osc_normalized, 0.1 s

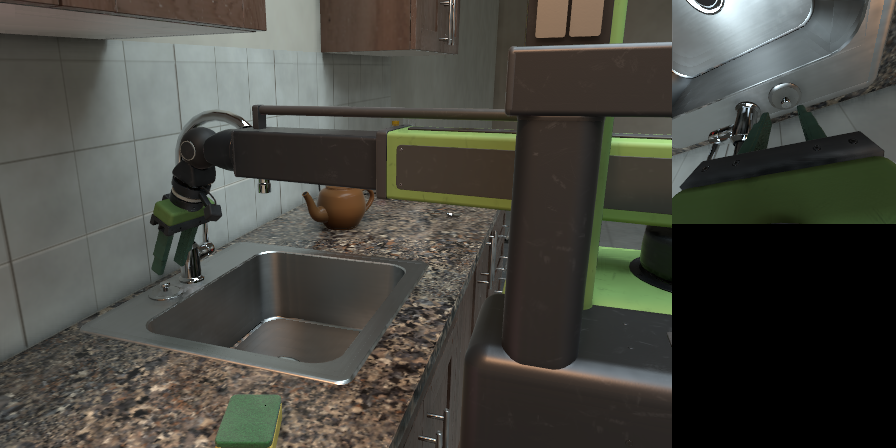R 163 862 241, 6 43 -90, -99 15 0, 46. Camera -652 177 597, 89 36 -27, 37 -93 -2

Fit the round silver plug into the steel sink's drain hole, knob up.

[0.003, 0.011, 0.002, 0.004, 0.000, 0.008, 0.16]
